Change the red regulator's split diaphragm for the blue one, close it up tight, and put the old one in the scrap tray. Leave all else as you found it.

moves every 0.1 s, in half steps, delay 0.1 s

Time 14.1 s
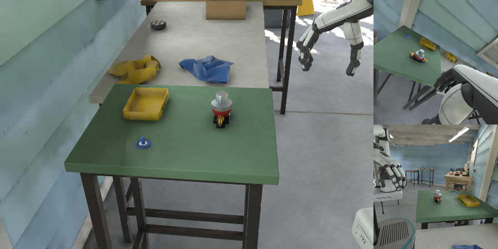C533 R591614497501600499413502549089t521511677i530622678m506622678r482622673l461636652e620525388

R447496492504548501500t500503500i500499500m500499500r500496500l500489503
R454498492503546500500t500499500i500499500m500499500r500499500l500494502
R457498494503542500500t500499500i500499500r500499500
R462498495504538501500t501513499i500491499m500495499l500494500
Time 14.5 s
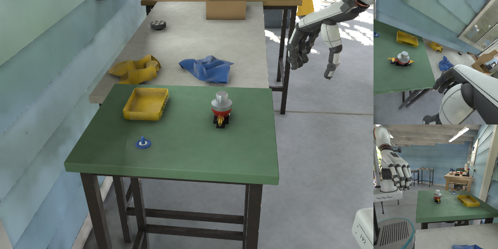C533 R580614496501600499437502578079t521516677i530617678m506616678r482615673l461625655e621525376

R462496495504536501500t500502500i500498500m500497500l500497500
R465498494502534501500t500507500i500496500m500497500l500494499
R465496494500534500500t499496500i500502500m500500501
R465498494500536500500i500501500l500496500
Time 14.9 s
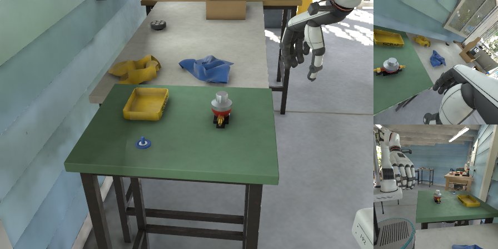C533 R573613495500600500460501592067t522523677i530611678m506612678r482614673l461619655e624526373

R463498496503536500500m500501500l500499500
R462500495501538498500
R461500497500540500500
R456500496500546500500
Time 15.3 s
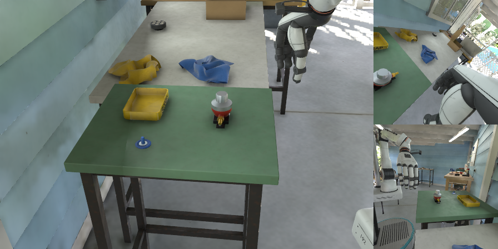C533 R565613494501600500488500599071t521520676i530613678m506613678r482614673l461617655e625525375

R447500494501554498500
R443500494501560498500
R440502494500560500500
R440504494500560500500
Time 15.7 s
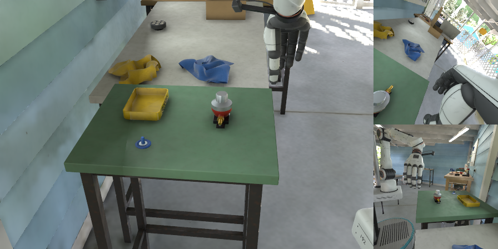C533 R554613493500600501530499595072t521520676i530613678m506613678r482614673l461617655e618525385

R441504493498560499500
R437506492498560499500
R434508492497558500500
R430512492497558500500
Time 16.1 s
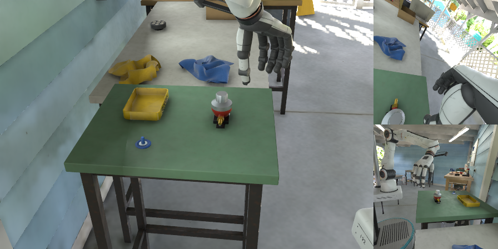C533 R540613492500600501569499573072t521520676i530613678m506613678r482614673l461617655e602528398

R430514492497560500500
R428520491497556500500
R428528491497552500500
R444532492497540500500
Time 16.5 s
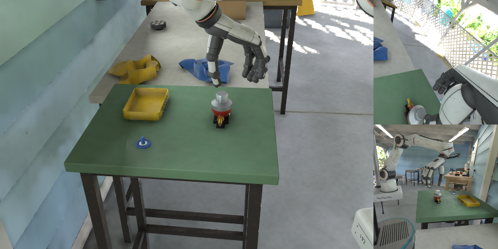C533 R525616490501600501593499537072t521520676i530613678m506613678r482614673l461617655e581539411

R467534494498526503500
R488522496498512503500
hold
hold
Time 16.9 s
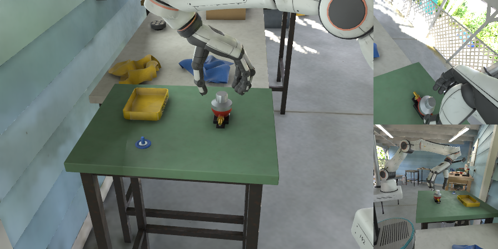C533 R518622490501600501598499520072t521520676i530613678m506613678r482614673l461617655e570550418

hold
hold
hold
R502496497
hold
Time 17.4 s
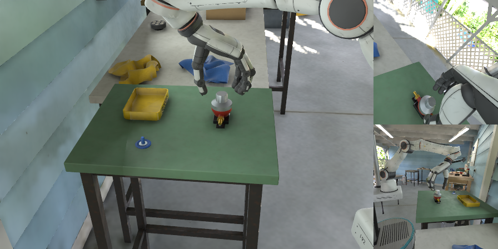C533 R518622490500600500598500521072t521520676i530613678m506613678r482614673l461617655e570549418

hold
hold
R508502499
R511506498
R508516499
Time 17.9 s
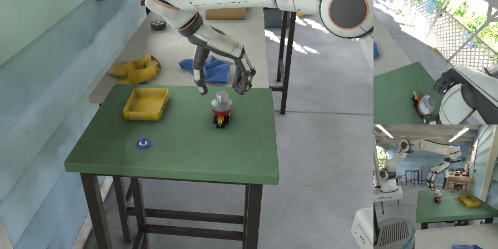C533 R518622489500600500598500521072t521520676i530613678m506613678r482614673l461617655e570549418

R504528498t500503500i500497500m500497500r500497500l500497500
R501536498t500505500i500495500m500495500r500495500l500495500
R501538498i500495500m500495500r500495500l500495500
R503534500t500504500i500496500m500495500r500495500l500496500
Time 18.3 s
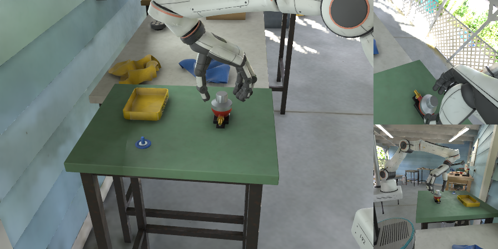C533 R519628489500600500598500521067t521522676i530610678m506611678r482612673l461614655e570549418

R503526500t500506500i500496500m500498500r500497500
R502512497t500501500i500499500m500498500
R502502497t500503500i500497500r500496500l500496500
Rt500499500i500501500r500499500l500499500
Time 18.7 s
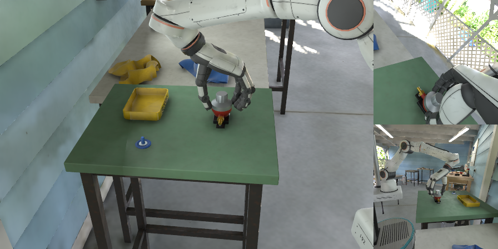C533 R519634489500600500598500521058t521527676i530605678m506607678r482607673l461610655e570550419

Ri500497500m500497500r500498500l500498500
Ri500495500m500495500r500495500l500495500
Rm500495500
Ri500499500m500495500r500495500l500495500
Rm500495500r500495500l500495500
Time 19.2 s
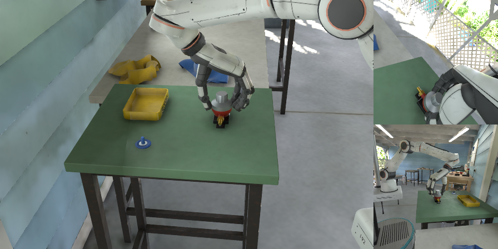C533 R519634489500600500598500521055t521526676i530602678m506601678r482601673l461604655e570550419

Rm500495500r500495500l500495500
Rt501513499i500492499m500497499
Rt502527495i500485497m500494498
Rt503537491i499480495m500491496
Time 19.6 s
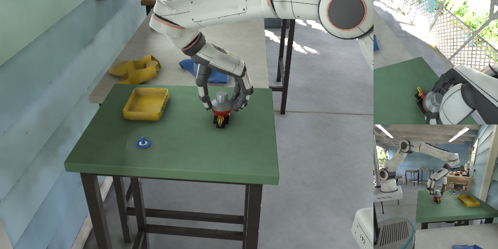C533 R519634489500600500598500521051t522528677i530601678m506599678r482595673l461598655e570550419

Ri499480495
Rt502536490i499477494m501488496r500497500l500497500
hold
Rr500498500
R503498500500494500500
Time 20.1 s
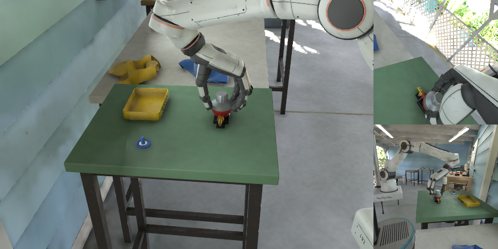C533 R519634489500600500598500520049t522530676i530601678m506599678r482592673l461596655e570550419

R503498500500464500500
R503496500499432502500
R503496500499414502500
R502496501502408501500
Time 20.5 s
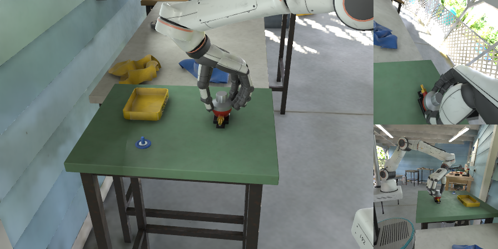C533 R519634489500600499586501552049t523530676i530601678m506599678r482592673l461595655e574545414

R501498498502408501500
R501498498500408503500
R501498498499408502500
R502498497499410502500
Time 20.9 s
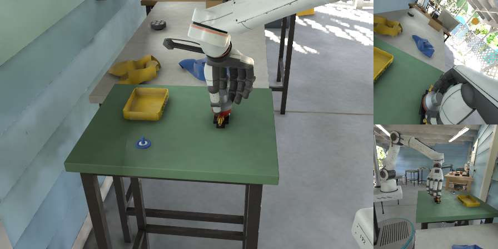C533 R519634490501600499532500595049t521530676i530601678m506599678r482592673l461595655e589533404

R502498497500420503500
R502498497499428504500
R502498497498436503500
R502498497499448502500
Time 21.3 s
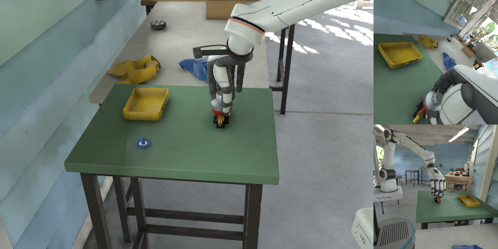C533 R519634490501600500473500596049t521530676i530601678m506599678r482592673l461595655e602528398

R502498497499456502500
R502498497499460502500
R502498497497462500500
R502498497497464500500
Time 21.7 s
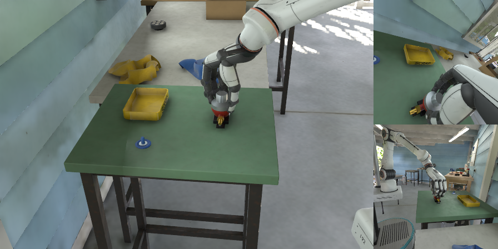C533 R519634490501600501442500582049t521530676i530601678m506599678r482592673l461595655e606527397

R501498498496466502500
R502498497496466502500
R502498497497464500500
R501498498497462500500
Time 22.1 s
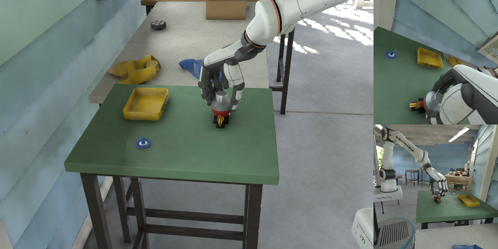C533 R519634490500600501423500563049t521530676i530601678m506599678r482592673l461595655e607527399

R501498498497458500500
R501498498497452500500t505535490
R500498497497446500500
R501498496497440500500
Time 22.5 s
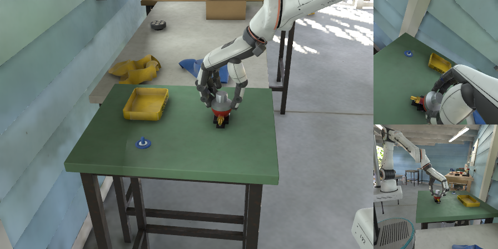C533 R519634490501600502406500534049t522530676i530601678m506599678r482592673l461595655e605529403

R501498496496434499500
R500498497496422499500
R501498498496412499500
R502498497497410500500
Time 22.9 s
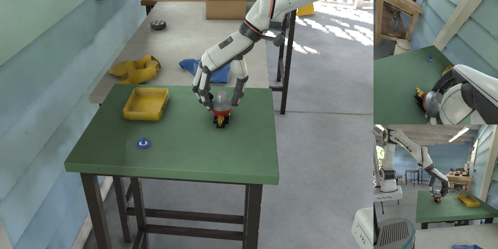C533 R519634490500600501402500480049t522530676i530601678m506599678r482592673l461595655e601533415

R502498497496412499500t503529493i499481496m500490498
R502498497497414498500t501511498i499493499m500496499
R500498497497420498500t500499500i500501500m501500500
R500498497498448496500t500499500i500501500m501501500r500502500l500502500
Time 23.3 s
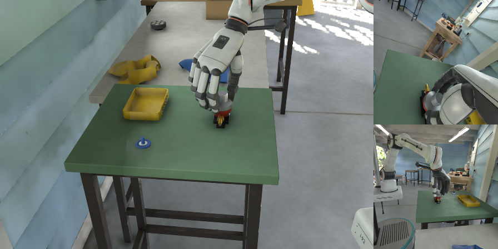C533 R519634489499600501435500424050t521529676i530602679m505600678r482592673l461595655e591545431

R500498497498480496500t500499500i500502500m500502500r500503500l500503500
Rt500499500i500502500m500503500r500503500l500504500
Rt500497500i500505500m500506500r500506500l500506500
R501498498500502500500t500492500i500509500m500510500r500514500l500515500
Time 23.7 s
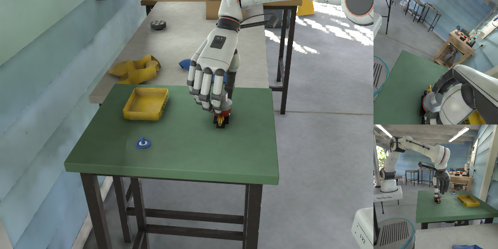C533 R519634489500600500449500414056t521526677i530604679m506602678r482595673l461599655e586551435

R501498498500508500500t500491500i500508500m500510500r500514500l501514500
R503498500500536500500t500495500r500513500l501511500
R503498500501566498500t500499500l500506500
R503496500503584500500t500501500
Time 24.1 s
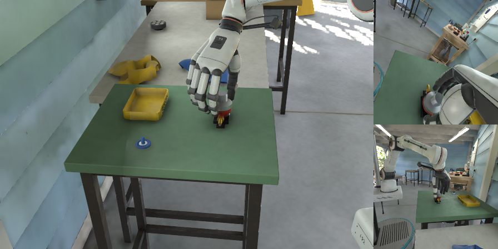C533 R519634489501600499434500425073t521518677i530613679m506613678r482612673l461614655e588548434

R501496498503590502500t500501500
R504496498503592502500
R504496498503592502500
R504496498503584502500
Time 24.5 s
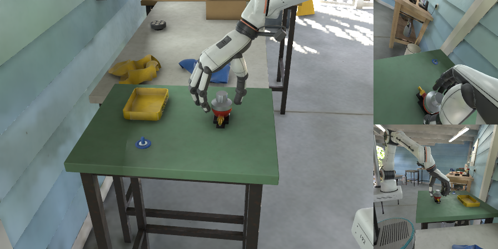C533 R519634490502600499401501483073t521519677i530613679m506613678r482614673l461617655e598536420

R502496497504574501500
R501496498504564501500
R500496497504556501500
R501498498503548500500
